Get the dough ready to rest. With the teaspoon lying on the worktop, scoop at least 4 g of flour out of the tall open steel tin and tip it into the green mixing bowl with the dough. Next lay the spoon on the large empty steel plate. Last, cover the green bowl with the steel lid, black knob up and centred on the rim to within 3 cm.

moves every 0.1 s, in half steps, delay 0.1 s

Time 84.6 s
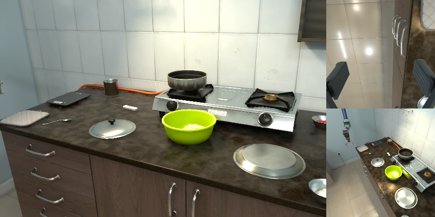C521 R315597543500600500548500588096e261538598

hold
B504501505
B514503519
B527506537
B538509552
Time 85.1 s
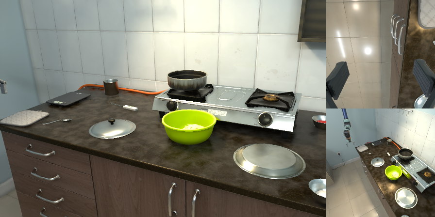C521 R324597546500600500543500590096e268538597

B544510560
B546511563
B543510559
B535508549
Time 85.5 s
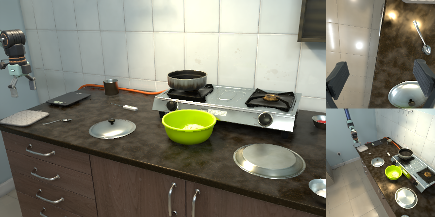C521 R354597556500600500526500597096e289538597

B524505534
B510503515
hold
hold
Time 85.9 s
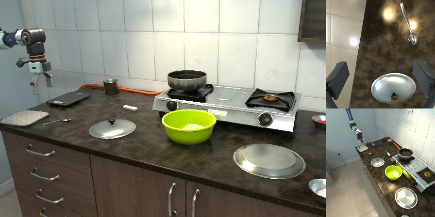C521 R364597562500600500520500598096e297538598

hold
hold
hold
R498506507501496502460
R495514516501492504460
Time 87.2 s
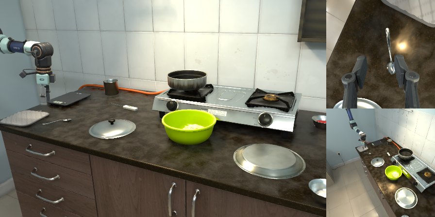C521 R357618579488599498485500599044e295539603

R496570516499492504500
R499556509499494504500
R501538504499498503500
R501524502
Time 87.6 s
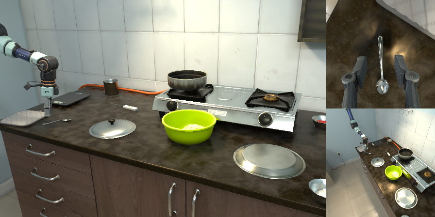C521 R357632583483599497479500598044e303537602

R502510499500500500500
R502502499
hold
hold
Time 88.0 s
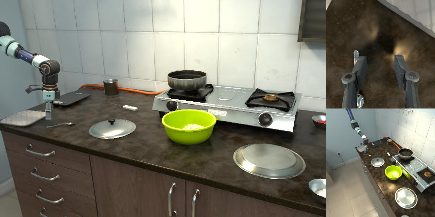C521 R357634583483598497479500598044e304536602

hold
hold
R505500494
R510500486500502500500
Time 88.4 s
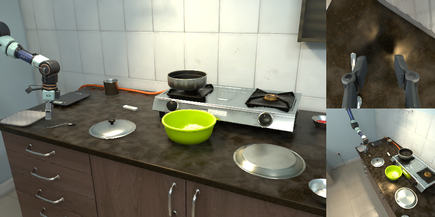C521 R357634583483599497479500598044e304536601

R521500473500504500500
R529500464498504501500
R534500456498506501500
R532500461500506500500
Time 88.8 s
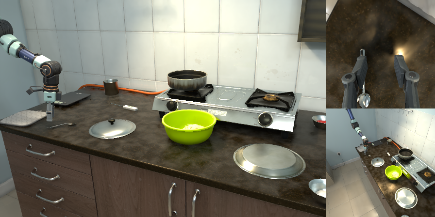C521 R362634576483598496482500598044e314531596

R524498470
R515498481
hold
R503500497
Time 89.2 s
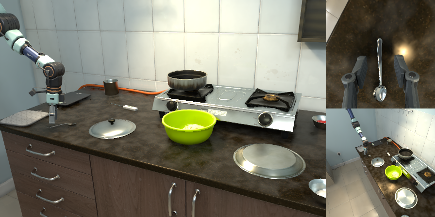C521 R366634570483598497484500599044e322527592

hold
hold
R501502502497502497475
R503504503493502492500
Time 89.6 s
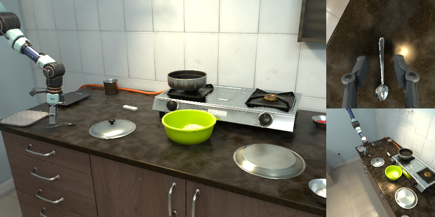C521 R366634570483599497484501599044e321527593

R504508507487502485500
R509510508483502480500
R509512508483502480500
R510514505483502480500
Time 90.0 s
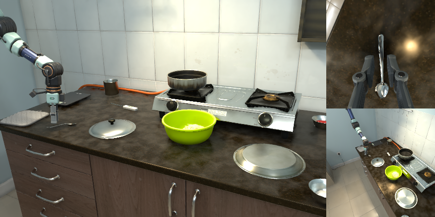C521 R368636572494599487487512598019e312533598

R509518501490502486500
R504520499494500494500
R505514496497500497500
R498512501
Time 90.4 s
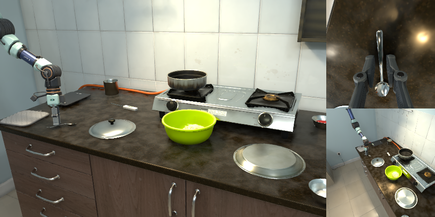C521 R369640572502598480489520597019e313533599

hold
hold
hold
R500502500500500500481
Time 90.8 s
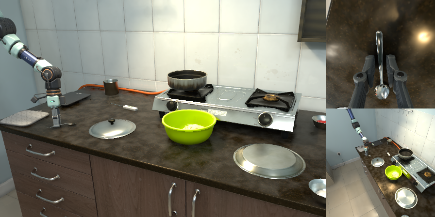C521 R369641572502598480489520597019e313532599

hold
hold
hold
hold
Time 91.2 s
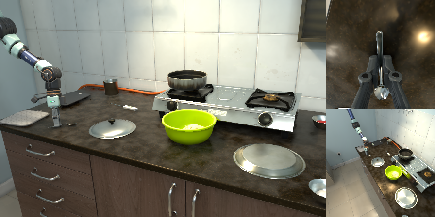C521 R369641572502598480489520597007e314532599

hold
hold
hold
R500494500504500501500
R500484500511500501500
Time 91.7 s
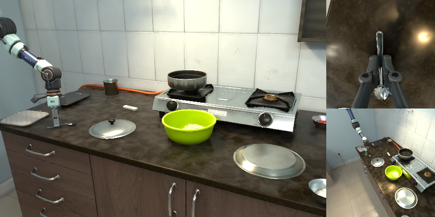C521 R369641572502598481489520597006e313532598

R499474498518500503500
R499466498524498503500
R500466492521490502500
R497472482518482503500
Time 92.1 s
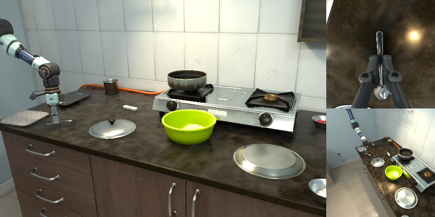C521 R369635572501600494487506599007e309534597

R496482472509474503500
R497490463503468501500
R496494461500466500500
R496492459500464500500
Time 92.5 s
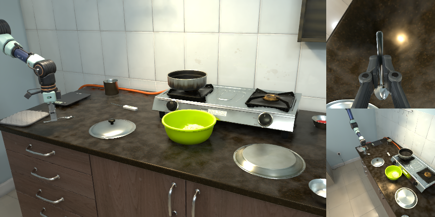C521 R368631565500600500467500594006e309533593

R495492462500464500500
R495492462498466501500
R496494459498466501500
R494494460500466500500
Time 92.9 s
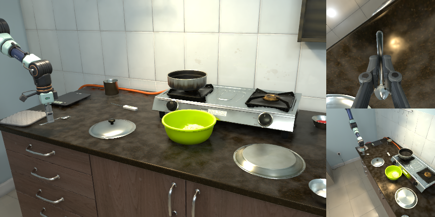C521 R367629557500600500443500582006e311532589

R496492461500466500500
R496492461498464501500
R496494461498466501500
R495494462500466500500
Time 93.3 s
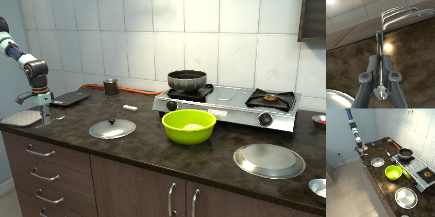C521 R366628548500600500423500564006e313529584

R495492464500468500500
R496492466500470500500
R498494473500476500500
R497498484500486500500
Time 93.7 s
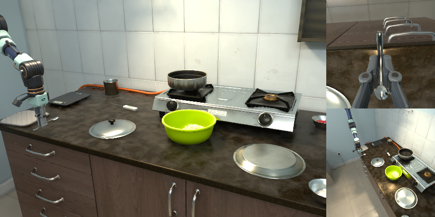C521 R365627540500600500411500545006e314527579

hold
R500500500
hold
hold
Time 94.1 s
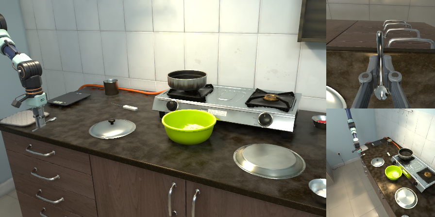C521 R365626539500600500409500541006e315526579

hold
B501499505
B503496513
B506494523
B509491533
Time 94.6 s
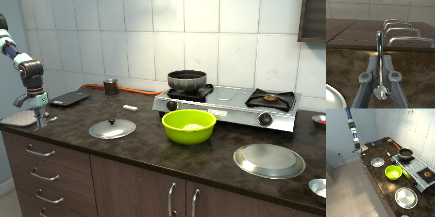C521 R367626540500600500408500539006e317527579

R500500500500498500500 B512489543
B514487551
B516486558
B518484566
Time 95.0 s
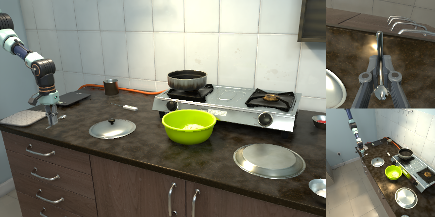C521 R380627547500600500403500526006e325527579

B519482571
B520481575
B521481578
B523481580
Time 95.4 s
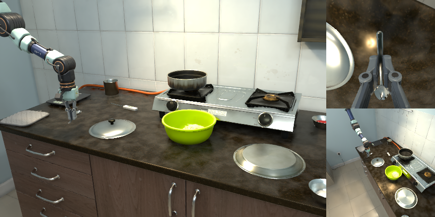C521 R398626562500600500400500504006e338527581

B523480582
B523480582
R500500500 B522481579
B521481576
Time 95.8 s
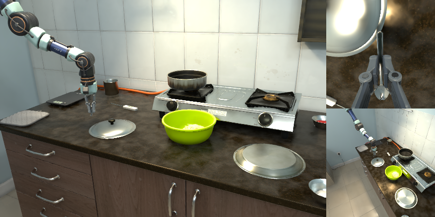C521 R414627583500600500402500480006e352526587

B520482573
B518484566
B516485560
B514487553
